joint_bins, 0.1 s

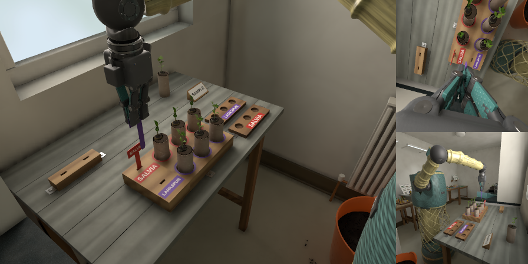R joints 117 16 75 96 115 81 -18, 683 125 1099, 1 0 -100, -100 -6 -1, 1. Torso joints 614. Camera 258 434 1451, 49 -61 -62, -78 -62 0

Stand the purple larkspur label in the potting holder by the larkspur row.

126 130 125 136 124 122 134 0 128
